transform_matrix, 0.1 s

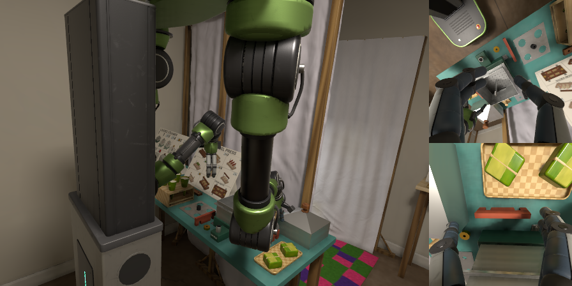R 529 10 876, 3 0 -100, -99 -11 -3, 126, tips 0 -82 142, 12 74 147, -12 74 147. L 377 252 1073, 6 0 -100, 57 82 4, 46, tips 0 32 145, 12 -31 146, -12 -31 146. Base. Camera -287 -516 1436, 64 73 -23, 76 -65 6
right matrix: 0.113 -0.993 0.034 0.529 -0.994 -0.113 0.004 0.010 0.000 -0.034 -0.999 0.876; gripper: 0.126; thumb: 0.000 -0.082 0.142; index: 0.012 0.074 0.147; middle: -0.012 0.074 0.147
left matrix: -0.820 0.570 0.056 0.377 0.571 0.821 0.004 0.252 -0.044 0.035 -0.998 1.073; gripper: 0.046; thumb: 0.000 0.032 0.145; index: 0.012 -0.031 0.146; middle: -0.012 -0.031 0.146
base: 0.000 0.000 0.000

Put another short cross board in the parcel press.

right matrix: 0.114 -0.993 -0.009 0.525 -0.993 -0.114 -0.003 0.008 0.002 0.009 -1.000 0.842; thumb: 0.000 -0.074 0.146; index: 0.012 0.073 0.147
left matrix: -0.820 0.570 0.055 0.378 0.571 0.821 0.004 0.252 -0.043 0.035 -0.998 1.073; gripper: 0.047; thumb: 0.000 0.033 0.145; index: 0.012 -0.032 0.146; middle: -0.012 -0.032 0.146
